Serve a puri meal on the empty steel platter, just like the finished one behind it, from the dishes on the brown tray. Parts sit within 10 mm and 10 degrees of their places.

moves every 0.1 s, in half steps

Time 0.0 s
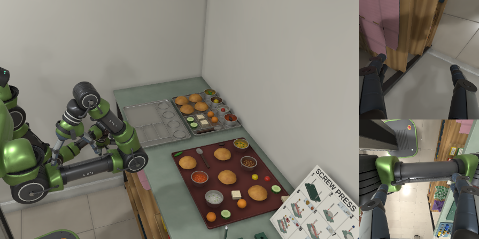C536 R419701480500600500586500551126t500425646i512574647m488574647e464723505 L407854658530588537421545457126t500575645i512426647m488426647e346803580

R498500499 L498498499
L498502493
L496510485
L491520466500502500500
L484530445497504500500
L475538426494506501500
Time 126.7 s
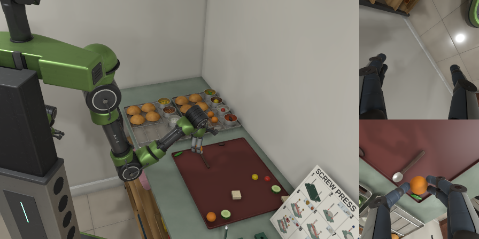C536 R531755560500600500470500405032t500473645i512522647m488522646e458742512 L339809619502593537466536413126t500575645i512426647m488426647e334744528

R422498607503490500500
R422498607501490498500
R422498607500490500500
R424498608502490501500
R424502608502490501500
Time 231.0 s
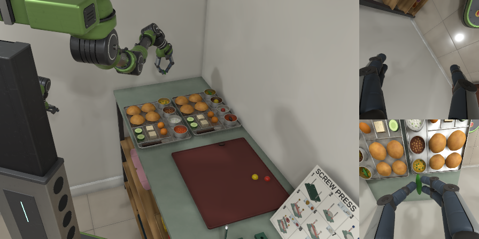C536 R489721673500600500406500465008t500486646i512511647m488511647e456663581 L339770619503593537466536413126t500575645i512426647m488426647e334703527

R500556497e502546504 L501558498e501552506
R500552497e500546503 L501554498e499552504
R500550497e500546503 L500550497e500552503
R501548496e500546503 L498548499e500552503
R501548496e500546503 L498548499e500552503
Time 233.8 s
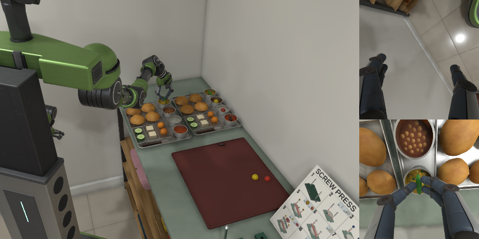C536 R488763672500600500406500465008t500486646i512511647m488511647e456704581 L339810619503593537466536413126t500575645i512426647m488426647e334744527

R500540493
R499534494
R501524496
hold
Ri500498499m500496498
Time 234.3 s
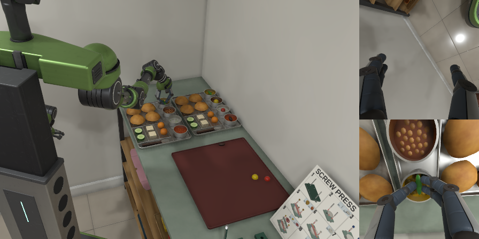C536 R489769672500600500406500465008t500486646i512511647m488511647e456704580 L339810619503593537466536413126t500575645i512426647m488426647e334744527

hold
hold
R500500497t500502499i500499499m500498499
R500502497t500501500i500499500m500500501
R500500497t500498500i500501500m500502500
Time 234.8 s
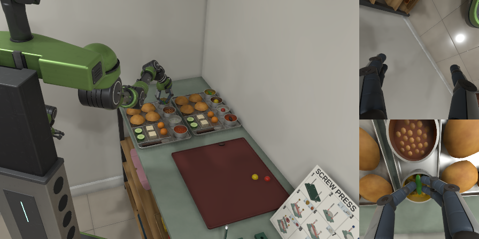C536 R489769672500600500406500465009t500485646i512511647m488512647e456704581 L339810619503593537466536413126t500575645i512426647m488426647e334744527

R500498497t500497500i500503500m500503500
R500494497t500496500i500504500m500504500
R500490497
R501478496t500499500i500504501
R504466491500502500500t500501500m500502500
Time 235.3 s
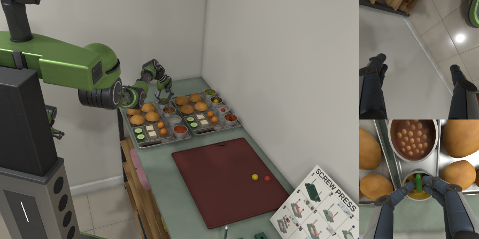C536 R489767672500600500406500465017t500482646i512515647m488516647e456705580 L339810619503593537466536413126t500575645i512426647m488426647e334744527

R519454474499512502500m500501500
R539448455500524503500
R563454433502540504500i500500499m500500499
R581466413504550505500
R591480403504556505500
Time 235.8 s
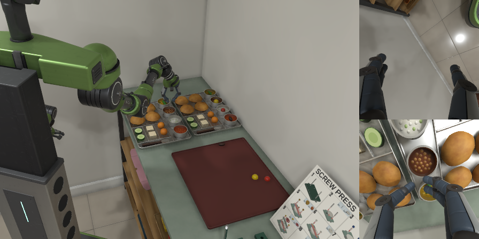C536 R500758660498600502401498489016t500483646i512516646m488516646e460711574 L339810619503593537466536413126t500575645i512426647m488426647e334744527

R594490398505558504500
R594496398505558504500
R593498397505558504500
R593498397505558504500
R594498398506558502500
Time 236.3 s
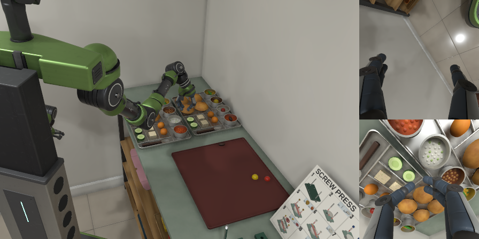C536 R520757638497600508405494532016t500483646i512516646m488516646e468719564 L339810619503593537466536413126t500575645i512426647m488426647e334744527

R594498398504558501500
R593498400504558501500
R591502399504558501500
R591506399506558499500 L498500499
R591510399506558499500
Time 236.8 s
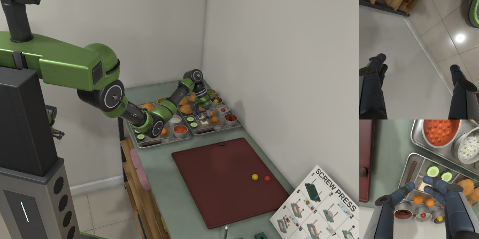C536 R541758617501599513428492569016t500483646i512516646m488516646e477722555 L339810619503593537466536413126t500575645i512426647m488426647e334744527

R590512400506558499500
R590516400507558498500
R589516402505556496500
R579512412505550496500
R564506428504540498500
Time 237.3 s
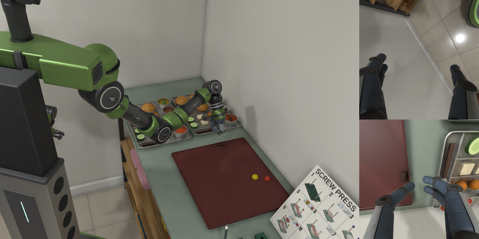C536 R560761596508598516461488591016t500483646i512516646m488516646e486722547 L339810619503593537466536413126t500575645i512426647m488426647e334744528

R544502448501530498500
R528500466501520498500
R514498481
hold
hold
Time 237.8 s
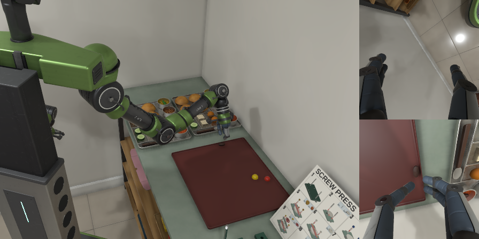C536 R566762591511598516472488595016t500483646i512516646m488516646e489721544 L339810619502593537466536413126t500575645i512426647m488426647e334744528

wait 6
R496498499
hold
hold
hold
R497502498496500505500t500497499i500504500m500503500
R497508498493500510500
R497520498489500514500t500497500
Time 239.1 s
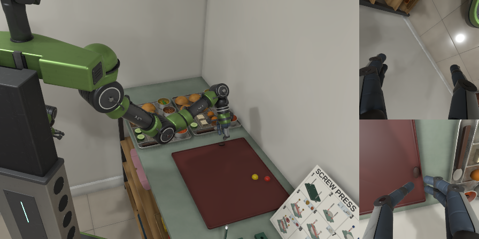C536 R565762591508599514472489595020t500481645i512518646m488518646e490720545 L339810619502593537466536413126t500575645i512426647m488426647e334744528

R495532496487500518500
R495542496488498516500
R496544495492498511500
R498536496
R498526496499500502500
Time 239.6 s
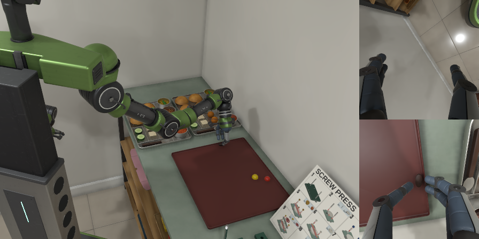C536 R565770590499600507472493596023t500479646i512520646m488519646e494715548 L339810619502593537466536413126t500575645i512426647m488426647e334744528

R498512496
R499504494
R502500491
R501500488
R501502488
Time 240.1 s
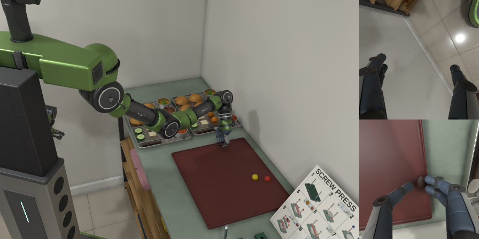C536 R565773589498600506472493596023t500479646i512520646m488519646e494716548 L339810619502593537466536413126t500575645i512426647m488426647e334744528

R500504490
R499504492
R499504492
R499504492
R502506491i500499501
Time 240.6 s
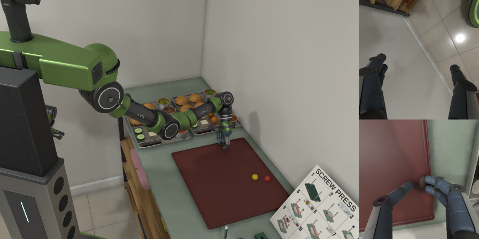C536 R566774587498600506472493596023t500479646i512520646m488519646e494716547 L339810619502593537466536413126t500575645i512426647m488426647e334744528

R502506491
R500506493
R499504494
hold
hold
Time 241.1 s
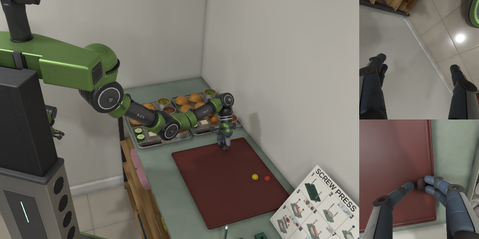C536 R566775586498600506472494596022t500481645i512519647m488519646e494716546 L339810619503593537466536413126t500575645i512426647m488426647e334744528

hold
Rt500503500i500495499m500497500
Rt500504500i500494499m500496500
Ri500494499m500496500
Rt500504500i500495500m500496500
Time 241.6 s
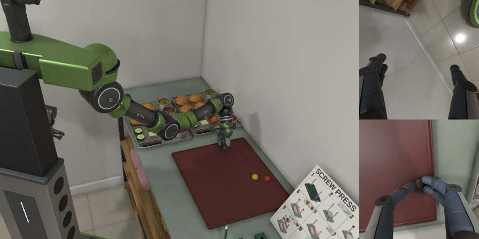C536 R566775586498600506472494596014t500484645i512514646m488516646e494716546 L339810619502593537466536413126t500575645i512426647m488426647e334744528

Rt500504500i500496500m500496500
Rt500499500i500501500m500496500
Rt500502499i500498499m500499499
Rm500499499
Rt500503499
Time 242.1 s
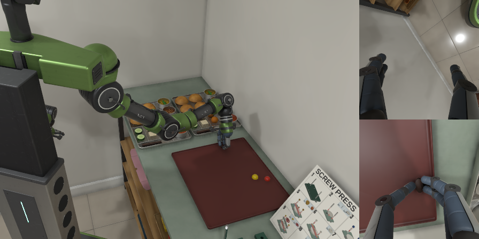C536 R566775586498600506472494596012t500484645i512513646m488515646e494716546 L339810619502593537466536413126t500575645i512426647m488426647e334744528

R497490498
R496478499m500498500
R490456503500494500500
R480438507500482500500
R451426518498456499500
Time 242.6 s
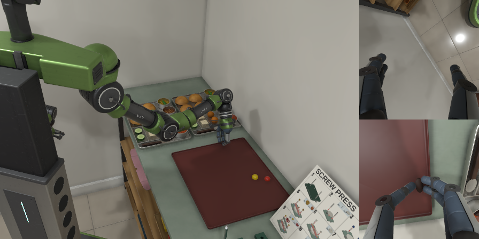C536 R564768587498600506466494594012t500485645i512513646m488515647e493717546 L339810619502593537466536413126t500575645i512426647m488426647e334744528

R424424528498432499500
R405440536497414498500
R397458540497406498500
R394478540497402498500
R394492540497402498500
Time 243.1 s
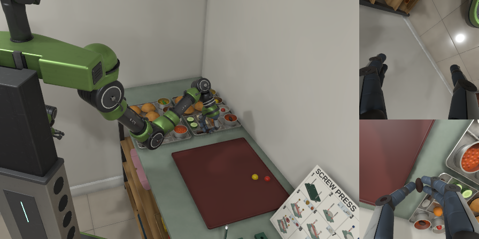C536 R544758595497600502416496554012t500485645i512513646m488515647e478728543 L339810619502593537466536413126t500575645i512426647m488426647e334744528

R395502539497402498500
R395508539498402496500
R394510540500402497500
R395512539501406496500
R408510533501416498500
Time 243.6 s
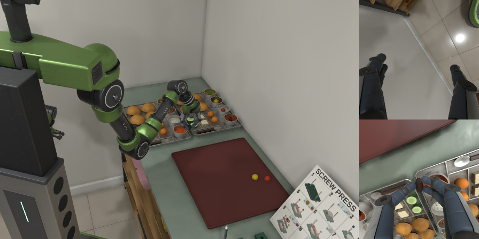C536 R524759603499600499400499491012t500485645i512513646m488515647e462736536 L339810619502593537466536413126t500575645i512426647m488426647e334744528

R424506528501430498500
R447502520501450498500
R465500513503466500500
R481500506
hold
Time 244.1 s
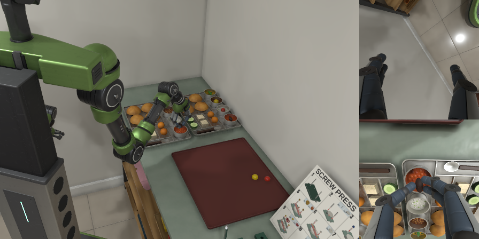C536 R512760608500600500411500455012t500485645i512513646m488515647e457739531 L339810619503593537466536413126t500575645i512426647m488426647e334744528

hold
hold
R500500497500500500500
Rt500502500m500497499
hold
hold
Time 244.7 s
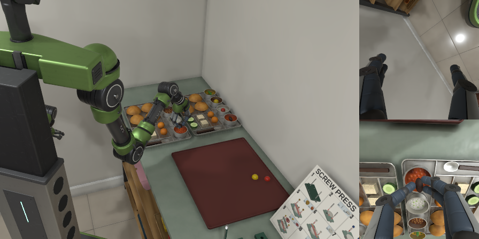C536 R512761608500600500411500455012t500485645i512513646m488514647e457739531 L339810619503593537466536413126t500575645i512426647m488426647e334744528

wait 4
R501500498
hold
hold
hold
R498500499500504500500
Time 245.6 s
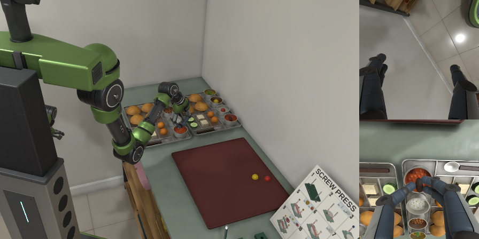C536 R512761608500600500411500455012t500485645i512513646m488514647e457739531 L339810619503593537466536413126t500575645i512426647m488426647e334744528

R499504502500510500500
R498510503500518500500
R498518503500522500500
R498528503500520500500
R499534502500514500500
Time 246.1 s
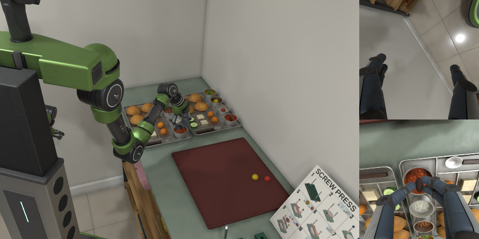C536 R512765609500600500406500467012t500485645i512513646m488514647e457739532 L339810619503593537466536413126t500575645i512426647m488426647e334744528

R500530500
R500522497
R500512497
hold
hold
